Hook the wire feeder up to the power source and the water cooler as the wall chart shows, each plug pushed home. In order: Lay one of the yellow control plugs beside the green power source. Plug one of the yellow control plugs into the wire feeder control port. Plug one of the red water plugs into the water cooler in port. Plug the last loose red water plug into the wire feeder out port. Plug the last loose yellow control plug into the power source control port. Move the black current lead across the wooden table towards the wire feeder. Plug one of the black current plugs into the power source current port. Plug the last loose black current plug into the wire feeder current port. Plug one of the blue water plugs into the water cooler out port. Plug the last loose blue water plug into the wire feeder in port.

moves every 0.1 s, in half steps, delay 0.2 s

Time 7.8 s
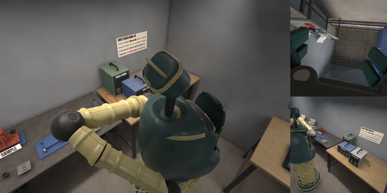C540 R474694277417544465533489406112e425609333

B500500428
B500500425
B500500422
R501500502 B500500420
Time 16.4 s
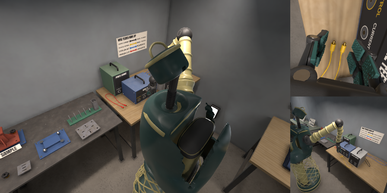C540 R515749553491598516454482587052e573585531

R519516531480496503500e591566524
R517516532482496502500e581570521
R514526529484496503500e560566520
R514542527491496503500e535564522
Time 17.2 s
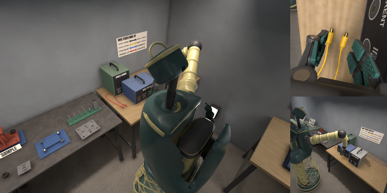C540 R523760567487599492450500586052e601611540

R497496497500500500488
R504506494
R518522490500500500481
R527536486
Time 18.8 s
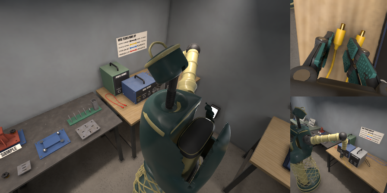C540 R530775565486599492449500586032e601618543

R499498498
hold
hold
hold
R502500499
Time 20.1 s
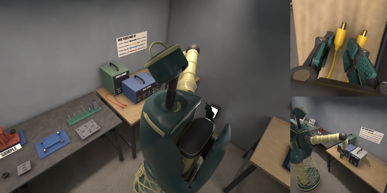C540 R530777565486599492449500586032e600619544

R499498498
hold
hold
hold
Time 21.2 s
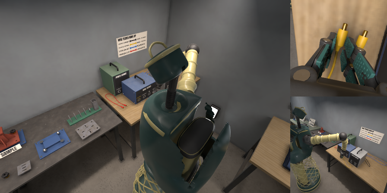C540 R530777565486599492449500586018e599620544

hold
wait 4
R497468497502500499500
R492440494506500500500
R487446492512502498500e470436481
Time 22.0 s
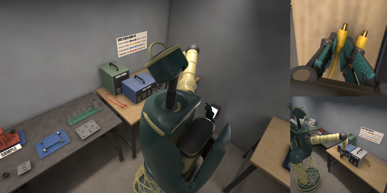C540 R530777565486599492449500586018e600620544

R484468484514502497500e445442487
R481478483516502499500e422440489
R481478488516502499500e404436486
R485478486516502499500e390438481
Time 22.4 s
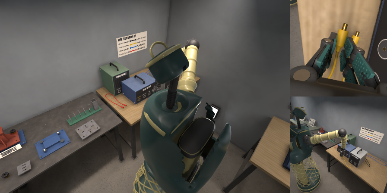C540 R528767563486599499450494586018e593607541

R485480482515502499500
R485480480514502497500e483480489
R475484477517504500500e553516505
R462488469522506503500e575542516
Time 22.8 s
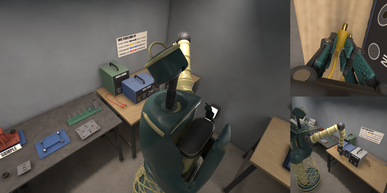C540 R524763560487598512451483586018e573594537

R453490463525506504500e551548520
R448490459523510505500e511538519
R432490443511522513500e499542522
R417492425496534520500
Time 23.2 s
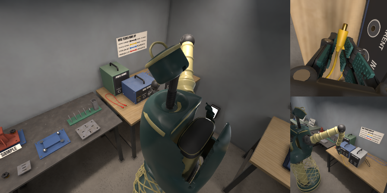C540 R517760553487595527454470584018e583600539

R412492422489542523500
R409496428485546524500
R402498436482550527500
R396496449482552527500e446544523
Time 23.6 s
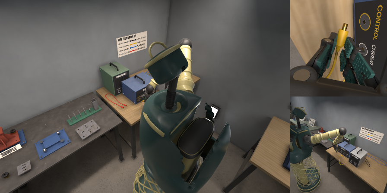C540 R499758539483593533480464591018e580611545

R388496471482554527500e432534517
R386498495482554527500
R391500527485552524500
R399502552486550522500
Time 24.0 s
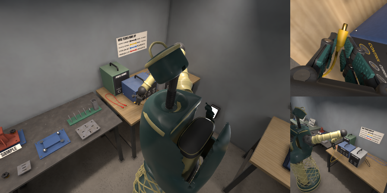C540 R477757528477593529524476594018e568621550

R407506562488544521500
R415508567491538518500
R420510574495528510500
R422512580497520503500e445518500
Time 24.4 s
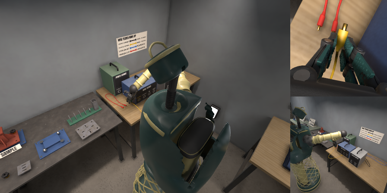C540 R456758536474592529557491582018e557629552

R425518583490512491500e426514494
R430522585485504480500e414516489
R437530581480500477500e419536492
R450542570476500481500e436564499
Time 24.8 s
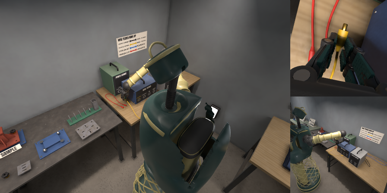C540 R437761554477593528573497569018e543633552

R473552550480502490500
R495556527489502498500
R502542512496500501500
R501524502498498501516
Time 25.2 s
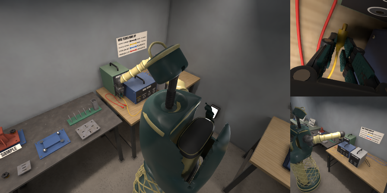C540 R426771569492599512573498569018e530644551

R499510498
hold
hold
hold
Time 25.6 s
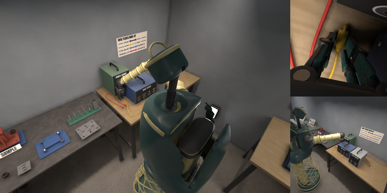C540 R426777571492599509572500569024e528649552

hold
hold
hold
hold
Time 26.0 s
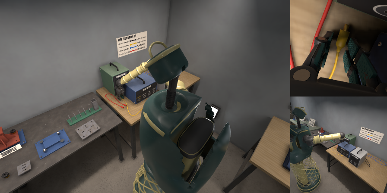C540 R427778571492599509572500569034e528649552

hold
hold
R499482498
R499464496503500501500e513482502
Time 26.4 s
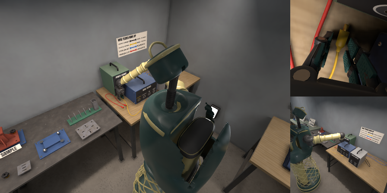C540 R427778571492599509572500569034e528649552

R498446488506500504500e517466500
R498438482509502507500e520450497
R503442478512502511500e528444497
R509456478515500512500e527454497
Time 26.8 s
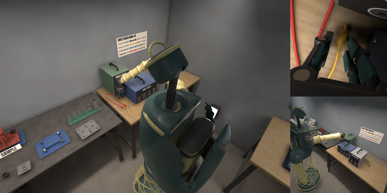C540 R426771570490599511572500569034e531645552

R507476485
hold
hold
hold
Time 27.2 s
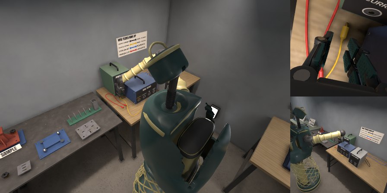C540 R427761565483597520573499569034e535635551

hold
R501498496e495494498
R497502492498498501500e485482493
R497504491e469466483
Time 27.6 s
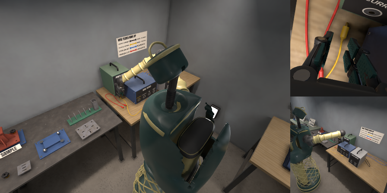C540 R427761566483597519573499569034e535635551

R497502491e460452476
R502498495e454444469
R505492502e458446470
R504492507e468460475
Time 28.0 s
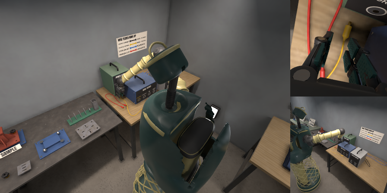C540 R427762564483597518572500569034e529628548

R503494508502500499500e480476484
Re491490493
hold
hold
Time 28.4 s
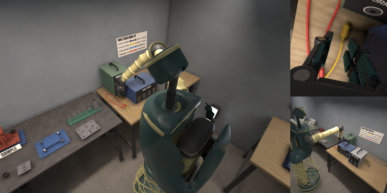C540 R428761565483597519572499569034e522619543

hold
R513482483510502509500
R528466465517502518504e496422463
R541464446515504518500e517434475
R549474439510510516500e550470504
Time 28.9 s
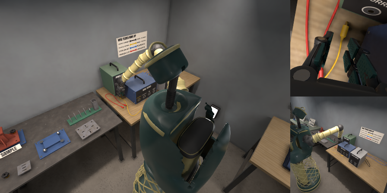C540 R429760564480595522573499569034e521615540

R552484437501520515500e571496522
R554494437489530512503
R556498430485536512500
R556498424482540510503
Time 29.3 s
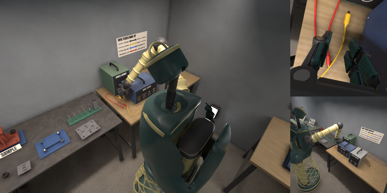C540 R439753551470590531578504563038e531607540

R558498423482542510500
R559500425481546511504
R570500427479552512500
R587500428479558512504
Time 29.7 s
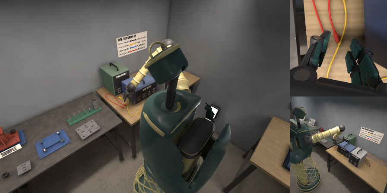C540 R452752535471591529592518536044e547612546

R603500454481560511500
R614498494484560510500
R614500537490556508500
R603500566494552506500
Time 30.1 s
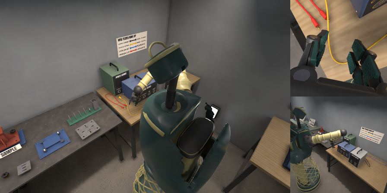C540 R471752522474593527595530491052e568622551

R599502580496540499500
R599502580496524489500
R592510583492512484500
R580520591489504481500
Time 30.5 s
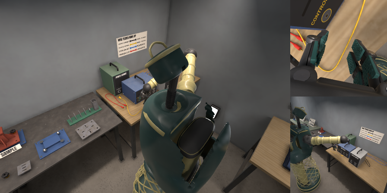C540 R495752534480593530583532455052e602632548

R550528591490502484500
R514532584493500492500
R502534561
R505534532
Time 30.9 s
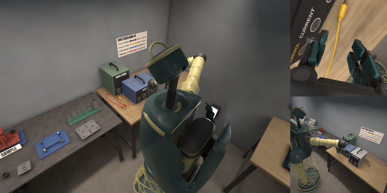C540 R511755550491596525583521449052e618636542

R508524512501500497500
R505508502
hold
hold
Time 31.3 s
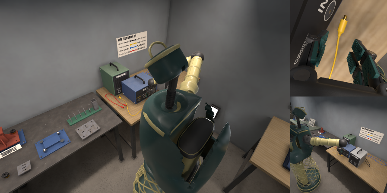C540 R512763561494597522584517448052e614636544

hold
R503514509497500497491
R505532521496502493486
R507544525495504491500
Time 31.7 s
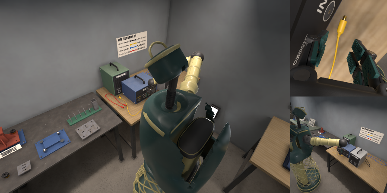C540 R513763561494597522584517448052e614636544

R507548519493504492500e457508517
R503538509496502495500e469512513
R501526504
R500518500500500500500
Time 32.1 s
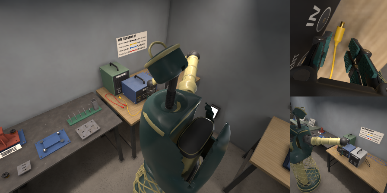C540 R514772566500598518583510446038e605636548

R499514498
hold
hold
R500502500500500500462
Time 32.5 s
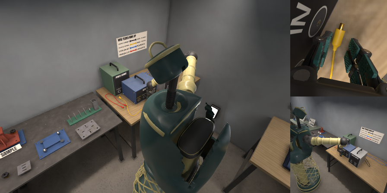C540 R514777567501599517583509445039e601638549

hold
hold
hold
hold
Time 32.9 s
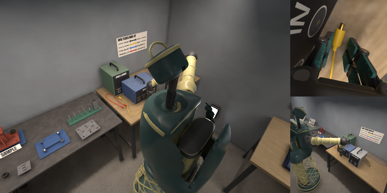C540 R514777567501599517583508446020e601638549

hold
R502480495500498500500
R504458492503492501500
R507440489507476502500
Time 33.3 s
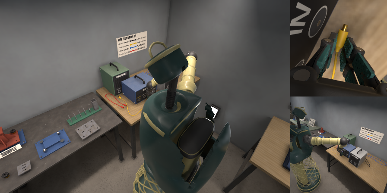C540 R514777567501599517584508446018e601638549

R509432489509462501500e569490472
R506442487511462501500e565498473
R505458490511470501500
R502478495506484500500
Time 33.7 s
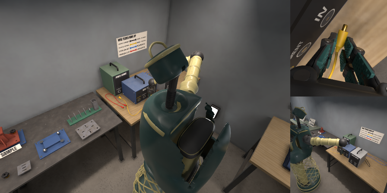C540 R516763565495597522593512465018e613635544

R499494498502494499500
hold
hold
R499498498
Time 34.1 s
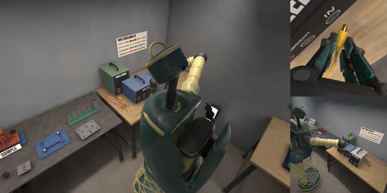C540 R516760564493597525596514476018e619636541

hold
Re490486501
R500500500
R500498500501500497500
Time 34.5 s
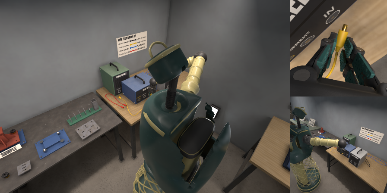C540 R517760564493597525596514475018e619635541

hold
hold
hold
R497488486504488501500
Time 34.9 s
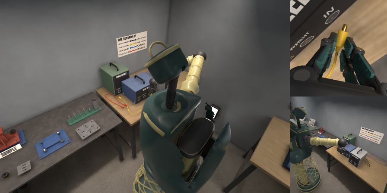C540 R517760564494596526596513476018e617633542

R495476472510472499500
R487478456513458495500
R477486445512448492500
R470496438506444487500
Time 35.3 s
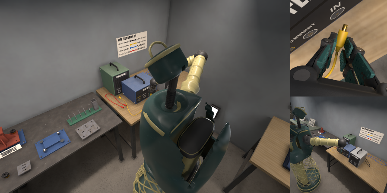C540 R516756560490595529599513490018e619632541

R470504436499444485500
R465510436493442486500
R458514440488442485500
R443524456487444487500
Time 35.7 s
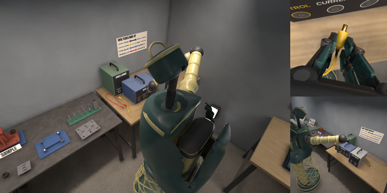C540 R509756546487595527594503533018e609624543

R431532477488450489500
R440532504492470494500
R457524521496490499500
R479512518
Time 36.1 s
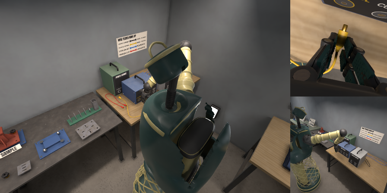C540 R497763539489598515574499567018e582614546

hold
hold
hold
hold
